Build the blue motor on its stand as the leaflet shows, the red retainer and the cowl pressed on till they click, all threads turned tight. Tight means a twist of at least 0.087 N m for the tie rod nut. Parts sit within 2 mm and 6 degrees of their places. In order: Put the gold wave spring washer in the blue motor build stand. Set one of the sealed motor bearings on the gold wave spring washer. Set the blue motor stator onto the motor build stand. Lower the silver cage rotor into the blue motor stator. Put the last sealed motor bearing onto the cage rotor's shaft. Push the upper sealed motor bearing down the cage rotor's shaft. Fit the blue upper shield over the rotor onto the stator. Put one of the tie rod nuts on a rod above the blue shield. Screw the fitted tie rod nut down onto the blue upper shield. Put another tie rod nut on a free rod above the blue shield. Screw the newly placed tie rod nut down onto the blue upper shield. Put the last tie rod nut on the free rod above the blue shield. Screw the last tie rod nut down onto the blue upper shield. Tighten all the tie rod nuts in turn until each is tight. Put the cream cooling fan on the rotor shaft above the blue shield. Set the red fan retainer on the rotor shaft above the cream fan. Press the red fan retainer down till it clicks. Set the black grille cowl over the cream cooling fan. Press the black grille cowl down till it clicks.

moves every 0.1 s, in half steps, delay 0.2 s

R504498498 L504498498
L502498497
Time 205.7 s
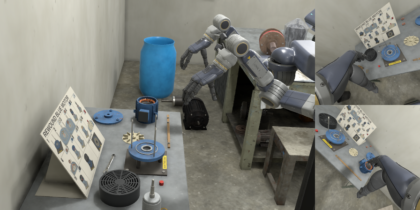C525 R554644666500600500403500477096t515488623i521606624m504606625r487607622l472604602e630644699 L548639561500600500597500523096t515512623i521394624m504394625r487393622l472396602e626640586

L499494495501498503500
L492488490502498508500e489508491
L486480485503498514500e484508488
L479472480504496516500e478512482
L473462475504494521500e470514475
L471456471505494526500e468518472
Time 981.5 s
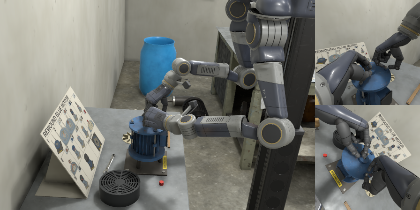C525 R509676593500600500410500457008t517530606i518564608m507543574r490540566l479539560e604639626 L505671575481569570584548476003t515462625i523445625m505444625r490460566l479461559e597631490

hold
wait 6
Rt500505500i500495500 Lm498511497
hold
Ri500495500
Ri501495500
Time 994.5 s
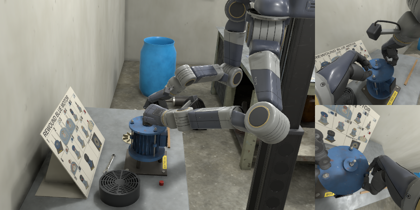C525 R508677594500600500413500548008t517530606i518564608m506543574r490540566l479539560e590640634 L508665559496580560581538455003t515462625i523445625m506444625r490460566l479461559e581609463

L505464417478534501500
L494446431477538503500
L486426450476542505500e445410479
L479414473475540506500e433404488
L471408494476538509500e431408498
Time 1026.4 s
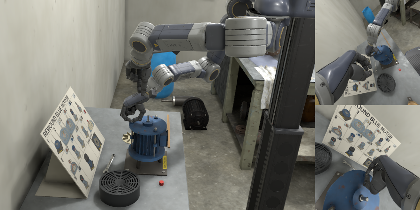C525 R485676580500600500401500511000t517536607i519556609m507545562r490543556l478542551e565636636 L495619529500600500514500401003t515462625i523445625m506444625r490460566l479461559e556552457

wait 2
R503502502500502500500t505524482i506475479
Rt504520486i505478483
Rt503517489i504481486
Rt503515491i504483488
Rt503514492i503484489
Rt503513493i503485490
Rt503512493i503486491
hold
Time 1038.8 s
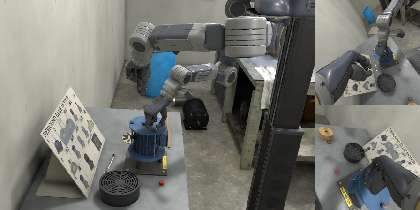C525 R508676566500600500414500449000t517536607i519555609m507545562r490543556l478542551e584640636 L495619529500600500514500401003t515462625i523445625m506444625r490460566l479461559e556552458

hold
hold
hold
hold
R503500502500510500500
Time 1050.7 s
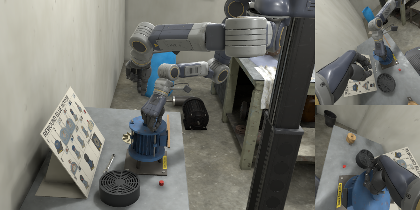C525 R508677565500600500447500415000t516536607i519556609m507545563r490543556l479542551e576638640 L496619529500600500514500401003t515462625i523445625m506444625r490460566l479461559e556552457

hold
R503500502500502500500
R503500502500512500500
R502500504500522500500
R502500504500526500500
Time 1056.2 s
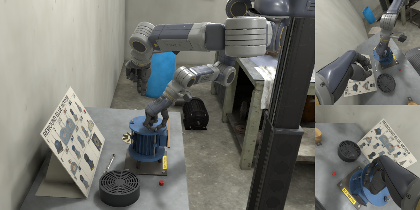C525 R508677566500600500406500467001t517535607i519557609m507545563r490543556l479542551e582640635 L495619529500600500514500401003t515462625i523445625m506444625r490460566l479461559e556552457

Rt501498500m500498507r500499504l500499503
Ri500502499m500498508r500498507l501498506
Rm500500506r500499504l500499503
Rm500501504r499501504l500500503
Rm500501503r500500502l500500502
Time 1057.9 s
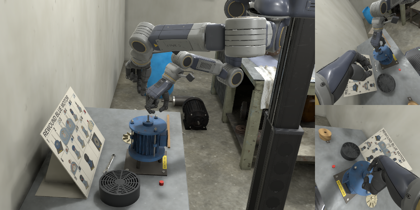C525 R510663579501600500417500445009t517530607i518565608m507544574r490540566l479539560e592640632 L495619529500600500514500401003t515462625i523445625m506444625r490460566l479461559e556552458

R493554535500470500500
R496544514502482501500
R502528504
R504514500
hold
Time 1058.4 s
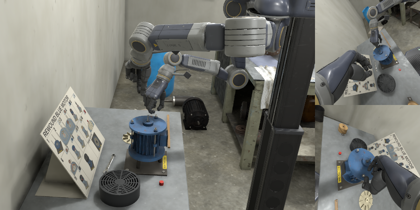C525 R508672593500600500438500422009t517530607i518565608m507544574r490540566l479539560e596640629 L495619530500600500514500401003t515462625i523445625m506444625r490460566l479461559e555552458

hold
hold
R501500503
Rt500501499i500499499
R502504501t500500499i500499500
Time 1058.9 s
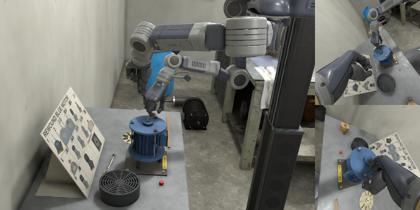C525 R509674593500600501438500422009t517530607i518565608m507544574r490540566l479539560e596640628 L496619529500600500514500401003t515462625i523445625m506444625r490460566l479461559e556552458

R502508501497500501500
R502510501
R502508501500502500500
R502506501
hold
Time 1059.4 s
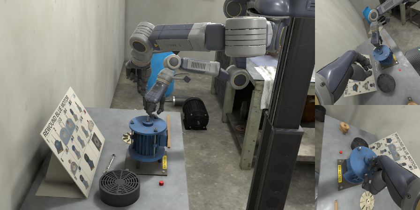C525 R508676593500600500438499422008t517530606i518564608m507544574r490540566l479539560e597640628 L495619530500600500514500401003t515462625i523445625m506444625r490460566l479461559e556552458

hold
hold
R502498504t500504501i500495500
hold
Rt500504500i501495500
Rt500503500i501495500
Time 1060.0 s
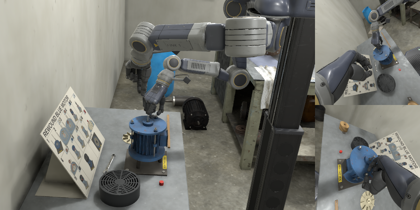C525 R508677593500600500437500422008t517531606i518563608m507544574r490540566l479539560e597640628 L495619529500600500514500401003t515462625i523445625m506444625r490460566l479461559e556552458

Ri501495500
Ri500495500
Rt500502500
Rt500499499i500498498
Rt501502498i501496497m500500498r500500498l500501498
Rt501504497i501494496m500500497r500500497l500500497
Rm500500497l501500497
Rt500505498i501493497m500500497r500500497l501500497
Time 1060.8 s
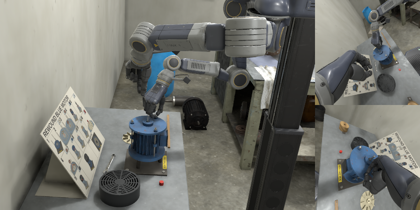C525 R508677593500600500437500422000t517535606i519556608m507544574r490540566l479539559e597640628 L495619529500600500514500401003t515462625i523445625m506444625r490460566l479461559e556552458

Rm500500497r500500497
Rm500500497l500500498
Rm500500497r500500497l500500498
hold
Rm500500497r500500497l500501498
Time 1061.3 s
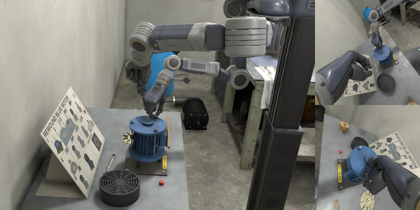C525 R508676593500600500437500422000t517535606i519555609m507544569r491540561l479539555e597640628 L495619529500600500514500401003t515462625i523445625m506444625r490460566l479461559e556552457

hold
Rm500500497r499501498l500501498
hold
hold
Rm500501499r500501499l500501499
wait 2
Rr500502499
hold
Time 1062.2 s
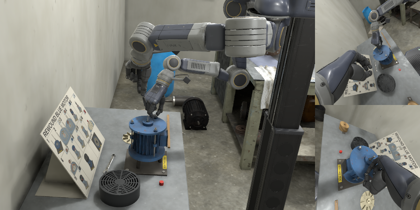C525 R508676593500600500437500422000t517535606i519555609m507545563r490542556l478541551e597640628 L495619529500600500514500401003t515462625i523445625m506444625r490460566l479461559e556552458

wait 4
Rt501509495i502490493m500500501r500500501l500500501
Rt502514492i503485490
Rt502515491i503484489
Rt502516491i504484489m500500499r499500499
Rl500500499
hold
hold
Rt503522485i505478483
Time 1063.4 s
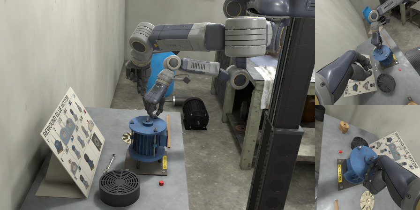C525 R508676593500600500437500422000t517535606i518555609m507545563r490543556l478541551e597640628 L495619529500600500514500401003t515462625i523445625m506444625r490460566l479461559e556552458

Rt504524483i506476480
Rt504525483i506475480
Rt504525482
Ri506475479
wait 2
R503500502500512500500
R503500502500524500500
R503500502499518502500
hold
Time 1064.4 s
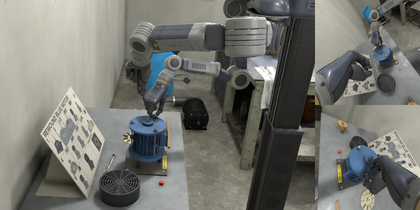C525 R508676593500600500433500426000t518536607i519555609m507545563r489543556l478541551e598640627 L495619529500600500514500401003t515462625i523445625m506444625r490460566l479461559e556552458

R503500502500502500500
hold
hold
R503500502500510500500
R503500502500518500500e515498483
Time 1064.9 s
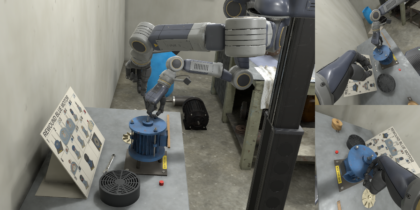C525 R508676593500600500429500430000t517536607i519556609m507545563r489543556l478541551e600639626 L495619529500600500514500401003t515462625i523445625m506444625r490460566l479461559e556552458

R503500502499512502500
hold
hold
R503500502500508500500
R503500502500514500500
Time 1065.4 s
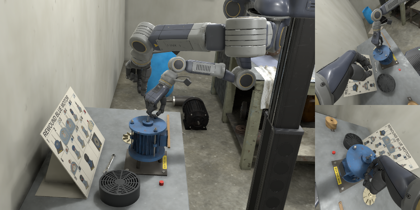C525 R508676593499600500423500436000t517536607i519556609m507545563r489543556l478541551e602639623 L495619529500600500514500401003t515462625i523445625m506444625r490460566l479461559e556552458

R503500502500510500500
hold
hold
R503500502500506500500
R503500502500512500500
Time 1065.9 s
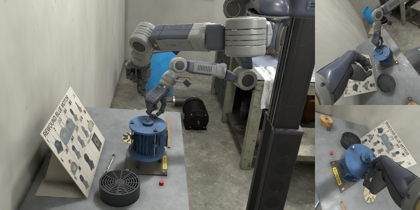C525 R508676594500600500419500442000t517536607i519556609m507545563r489543556l478541551e603638622 L495619529500600500514500401003t515462625i523445625m506444625r490460566l479461559e556552458

hold
hold
R503500502499516502500
R503500502500530500500
R503500502500522500500
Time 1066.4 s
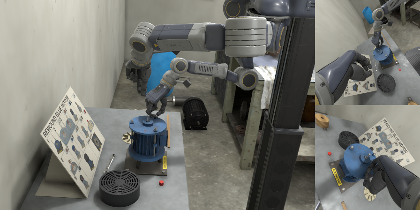C525 R508676594500600500416500446000t517536607i519556609m507545563r489543556l478541551e604638621 L495619529500600500514500401003t515462625i523445625m506444625r490460566l479461559e556552458

hold
hold
R503500502500512500500
R503500502500526500500
R503500502500532500500
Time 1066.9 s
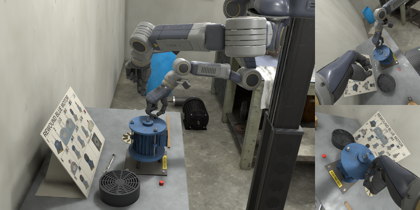C525 R509676594500600500408500460000t517536607i519556609m507545563r489543556l478541551e607637619 L495619529500600500514500401003t515462625i523445625m506444625r490460566l479461559e556552458

R503500502499532502500
R503500502500530500500
R503500502500530500500
R503500502500532500500
R503500502500532500500e504492474
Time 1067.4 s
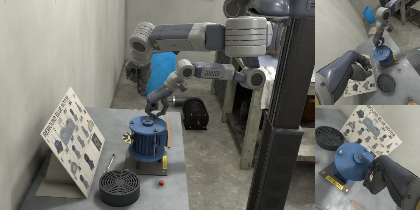C525 R509676594500600500401500488000t517536607i519556609m507545563r489543556l478541551e610636616 L495619529500600500514500401003t515462625i523445625m506444625r490460566l479461559e556552458

R503500502500532500500
R503500502500528500500
R503500502499518502500
hold
R502500501500500500500
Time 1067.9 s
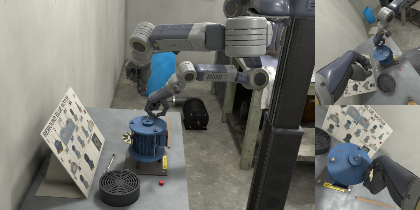C525 R509676594500600500401500516000t517536607i519556609m507545563r489543556l478541551e611634609 L495619529500600500514500401003t515462625i523445625m506444625r490460566l479461559e555552458

hold
hold
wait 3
R503500502500514500500
R503500502500526500500
R503500502500518500500
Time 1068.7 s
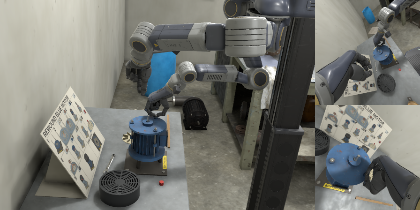C525 R509676594500600500401500517000t517536607i519555609m507545563r489543556l478541551e611634609 L495619530500600500514500401003t515462625i523445625m506444625r490460566l479461559e555552458

hold
hold
hold
hold
hold
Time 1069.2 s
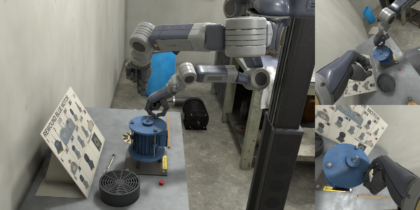C525 R509676594500600500404500528000t517536607i519556609m507545563r489543556l478541551e611633606 L495619529500600500514500401003t515462625i523445625m506444625r490460566l479461559e555552458

R502500501500510500500
R502500501500518500500
R502500501499514502500
hold
hold
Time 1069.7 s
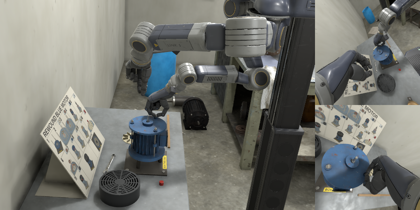C525 R509676594500600500406500534000t517536607i519555609m507545563r489543556l478541551e610632604 L496619530500600500514500401003t515462625i523445625m506444625r490460566l479461559e555552458

hold
hold
R502500501500508500500
R502500501500514500500
R502500501500510500500
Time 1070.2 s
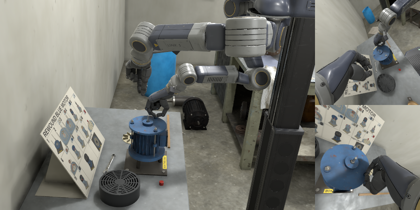C525 R509676594499600500407500537000t517536607i519555609m507545563r489543556l478541551e611632603 L495619530500600500514500401003t515462625i523445625m506444625r490460566l479461559e555552458

R502500501500504500500
hold
hold
hold
hold
hold
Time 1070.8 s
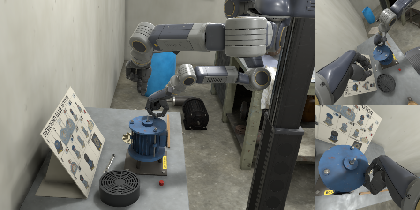C525 R509676594500600500410500543000t516536607i519556609m507545563r489543556l478541551e610631601 L495619530500600500514500401003t515462625i523445625m506444625r490460566l479461559e555552458

hold
hold
hold
hold
hold
hold
hold
hold
hold
hold
hold
hold
hold
hold
hold
Rt506525482
hold
hold
hold
hold
hold
hold
hold
hold
hold
hold
hold
hold
hold
hold
hold
hold
Rt507525482
hold
hold
hold
hold
hold
hold
hold
hold
hold
hold
hold
hold
hold
hold
hold
hold
hold
hold
hold
hold
hold
hold
hold
hold
hold
hold
Rt508525481
hold
hold
hold
hold
hold
hold
hold
hold
hold
hold
hold
hold
hold
hold
hold
hold
hold
hold
hold
hold
hold
hold
hold
hold
hold
hold
hold
hold
hold
hold
hold
hold
hold
hold
hold
hold
hold
hold
hold
hold
hold
hold
hold
hold
hold
hold
hold
hold
hold
hold
hold
hold
hold
hold
hold
hold
hold
hold
hold
hold
hold
hold
hold
Rt507526481i506476480
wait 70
R503500499500500500500
R503500499500486500500
R501500498500474500500
R501500498500480500500
hold
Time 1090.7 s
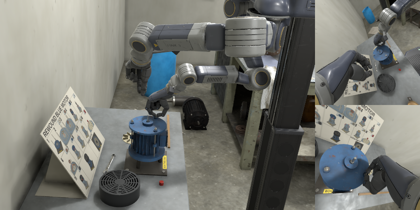C525 R509676594500600500407500536000t518536607i518555609m507545563r489543556l478541551e611632603 L495619530500600500514500401003t515462625i523445625m506444625r490460566l479461559e555552458

hold
hold
hold
hold
hold
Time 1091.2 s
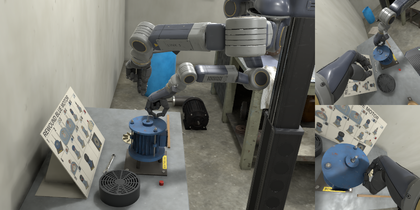C525 R509676594500600500405500530000t519536607i518555609m507545563r489543556l478541551e611633605 L495619530500600500514500401003t515462625i523445625m506444625r490460566l479461559e555552458

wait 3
R501500498500486500500
R501500498500476500500
R501500498499482502500
hold
R502500497500498500500
hold
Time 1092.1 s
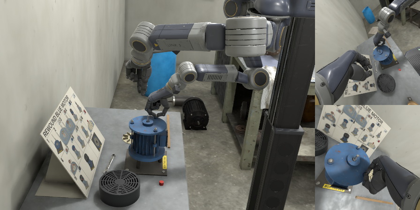C525 R509676594500600500402500519000t520536607i519555609m507545563r489543556l478541551e611634609 L496619530500600500514500401003t515462625i523445625m506444625r490460566l479461559e555552458

hold
hold
Rt503526480
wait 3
R501500498500498500500
R501500498500488500500
R501500498500480500500
R501500498499484502500
hold
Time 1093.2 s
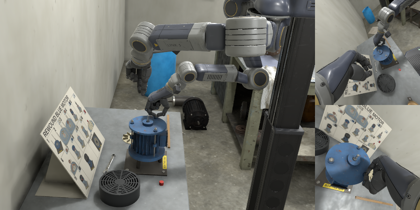C525 R509676594500600500401500515000t520536607i518555609m507545563r489543556l478541551e611634610 L496619530500600500514500401003t515462625i523445625m506444625r490460566l479461559e555552458

hold
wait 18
Rt502525481
hold
hold
hold
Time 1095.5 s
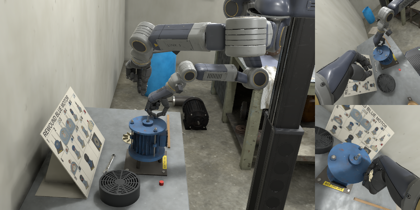C525 R509676594499600500400499508000t520536607i518555609m507545563r489543556l478541551e611634611 L495619530500600500514500401003t515462625i523445625m506444625r490460566l479461559e555552458

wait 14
Rt501525481i506476479
hold
hold
hold
hold
R501500498
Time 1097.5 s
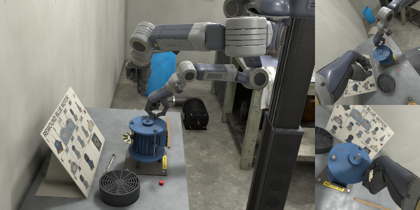C525 R509676594499600500400499508000t519536607i518555609m507545563r489543556l478541551e611634611 L495619530500600500514500401003t515462625i523445625m506444625r490460566l479461559e555552458

hold
hold
hold
hold
hold
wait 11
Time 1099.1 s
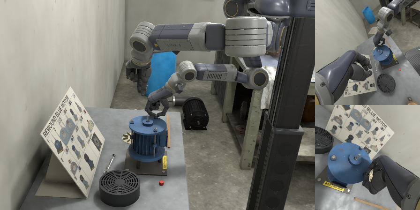C525 R509676594499600500400499508000t519536607i519555609m507545563r489543556l478541551e611634611 L496619530500600500514500401003t515462625i523445625m506444625r490460566l479461559e555552458

Rt500524482i506476480
Rt499520486i505480484
Rt498516489i504483487
Rt498514491i504484489
Rt498513492i503486490
Rt498511493i503487491
Ri503488492
Rt499510494
Rt500507496i502489493
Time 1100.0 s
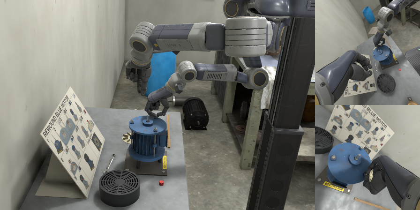C525 R509676594499600500400499508000t517535607i519555609m507545563r489543556l478541551e611634611 L495619530500600500514500401003t515462625i523445625m506444625r490460566l479461559e555552458

Rt500506497i502490494
hold
Rt500504498i499494496
Rt501501500i498498499
R504500500t501499500i498501500
